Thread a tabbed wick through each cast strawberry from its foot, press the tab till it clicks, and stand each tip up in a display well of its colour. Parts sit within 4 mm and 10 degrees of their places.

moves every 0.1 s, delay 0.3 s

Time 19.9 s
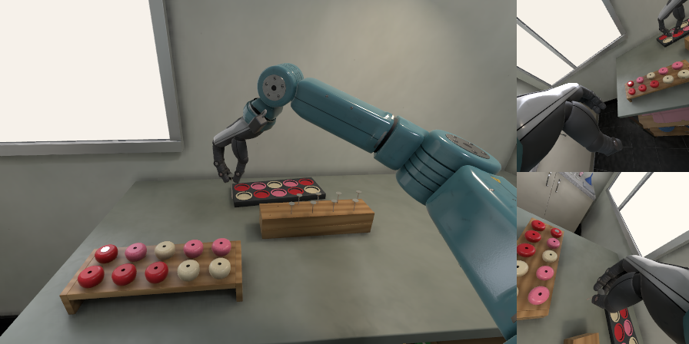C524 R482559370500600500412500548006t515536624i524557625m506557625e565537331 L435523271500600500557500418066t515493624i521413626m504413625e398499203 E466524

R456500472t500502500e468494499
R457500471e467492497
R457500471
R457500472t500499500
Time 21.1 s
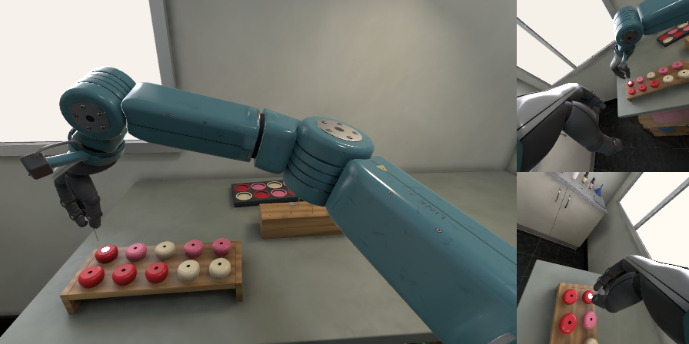C524 R427563333501600500412501548006t515536624i524557625m506557625e521530323 L435523271500600500557500418066t515493624i521413626m504413625e398499203 E466524

hold
hold
hold
R504502496
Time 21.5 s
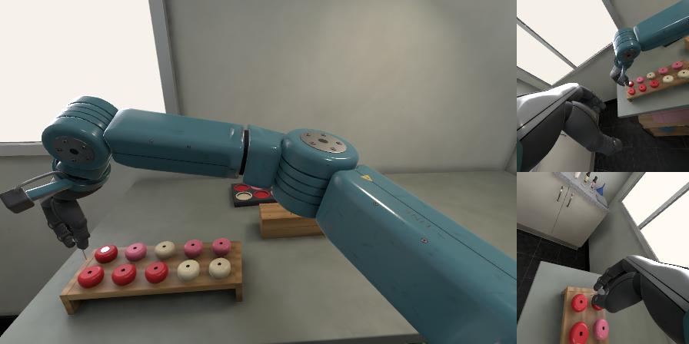C524 R423570330500600500412500548006t515536624i524557625m506557625e517534322 L435523271500600500557500418066t515493624i521413626m504413625e398499203 E466524

R507503492
R508503491
R507503491
hold
hold
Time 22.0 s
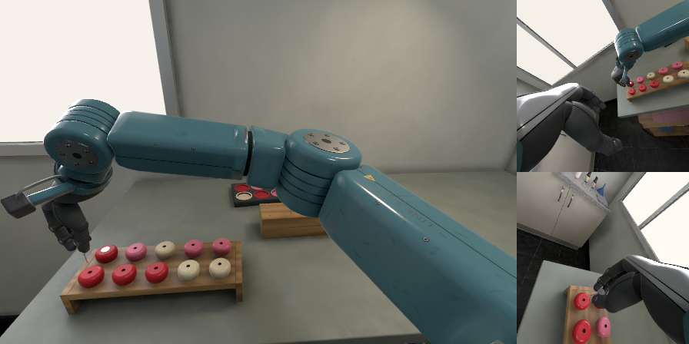C524 R425570329500600500412500548006t515536624i524557625m506557625e518534323 L435523271500600500557500418066t515493624i521413626m504413625e398499203 E466524

R500500500
hold
hold
R500503499
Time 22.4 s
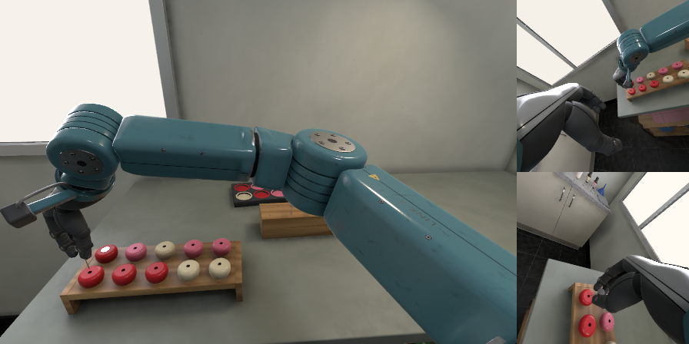C524 R427571326500600500412500548006t515536624i524557625m506557625e520534324 L435523271500600500557500418066t515493624i521413626m504413625e398499203 E466524

R500506499500501500500
R500507500
R500506500
R500504500
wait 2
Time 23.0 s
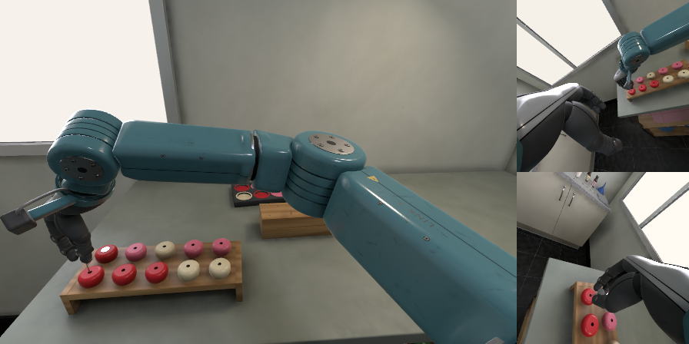C524 R427573326500600500413500549006t515536624i524557625m506557625e520535324 L435523271500600500557500418066t515493624i521413626m504413625e398499203 E466524

hold
R498501502
R497502504
R496504505
R495506506
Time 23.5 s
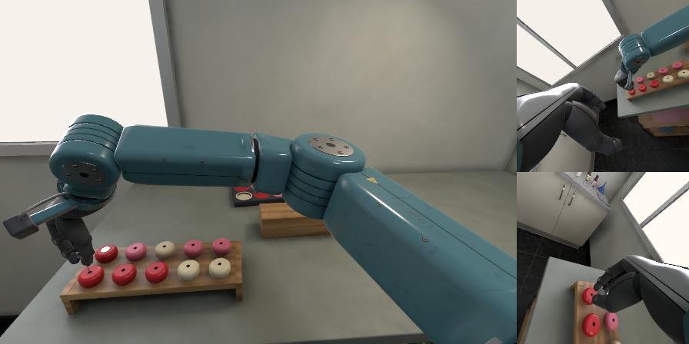C524 R427574326500600500413500549006t515536624i524557625m506557625e520536324 L435523271500600500557500418066t515493624i521413626m504413625e398499203 E466524

R495510507
R495514506e497504499
R497518503m500501500
R499519501
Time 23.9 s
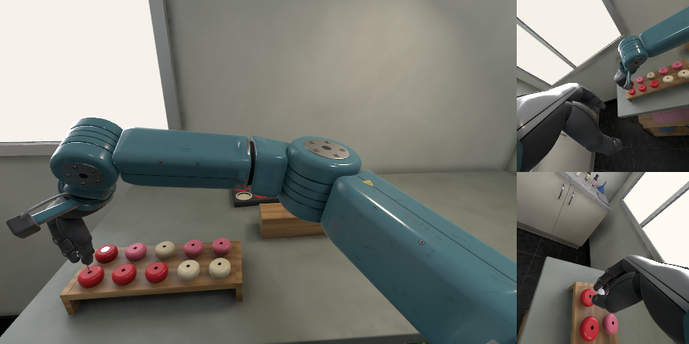C524 R425576328500600500413500549006t515536624i524557625m506557625e519537324 L435523271500600500557500418066t515493624i521413626m504413625e398499203 E466524

R500513500
R500505500
hold
R500500500
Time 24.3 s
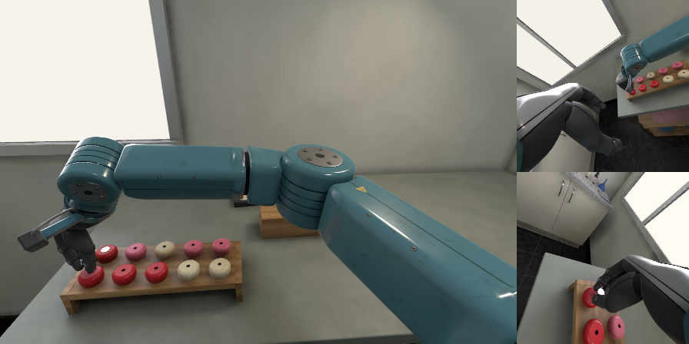C524 R424583330500600500413500549006t515536624i524557625m506557625e518540324 L435523271500600500557500418066t515493624i521413626m504413625e398499203 E466524

hold
Rt500497500i500504500m500503500
R500499500t500491500i500509500m500509500
Rt500486500i500514500m500514500
